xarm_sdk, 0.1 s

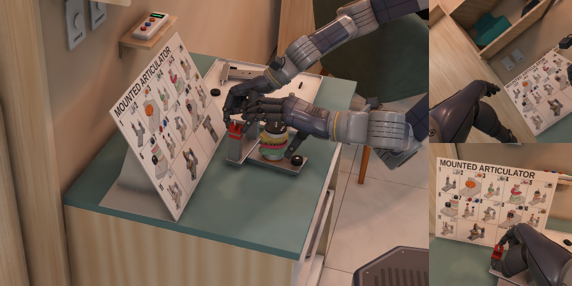R 624 117 114, 15 47 -87, 95 -31 0, 15, tips 17 25 124, 17 66 125, 7 45 63, -10 43 56, -22 42 50. L 532 387 278, 65 -18 -74, -71 19 -68, 96, tips 15 12 123, 21 -106 124, 4 -106 125, -13 -107 122, -28 -104 102. Base. Camera 493 1594 1054, 10 -82 -56, -99 -14 3
right.set_servo_cartesian([623.9, 117.2, 113.8, -179.7, -29.5, 71.9])
right.set_gripper_position(133)
right.move_thumb(16.8, 25.3, 124.2)
right.move_index(16.5, 65.6, 125.2)
right.move_middle(6.6, 45.1, 62.7)
right.move_ring(-10.3, 43.0, 55.7)
right.move_little(-22.0, 42.0, 50.5)
left.set_servo_cartesian([531.7, 386.6, 277.8, -137.5, -0.2, -104.9])
left.set_gripper_position(850)
left.move_thumb(15.0, 12.0, 123.1)
left.move_index(21.1, -105.7, 124.2)
left.move_middle(4.0, -106.2, 125.3)
left.move_ring(-12.5, -106.9, 121.5)
left.move_little(-28.1, -104.4, 102.2)
base.move(0.0, 0.0, 0.0)

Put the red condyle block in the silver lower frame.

right.set_servo_cartesian([623.9, 117.6, 113.0, -179.7, -29.5, 71.7])
right.set_gripper_position(140)
right.move_thumb(16.8, 23.3, 124.2)
right.move_index(16.5, 66.6, 125.2)
right.move_middle(6.6, 44.3, 63.2)
right.move_ring(-10.1, 42.5, 55.8)
right.move_little(-21.3, 41.1, 50.9)
left.set_servo_cartesian([531.9, 386.6, 277.7, -137.5, -0.2, -104.9])
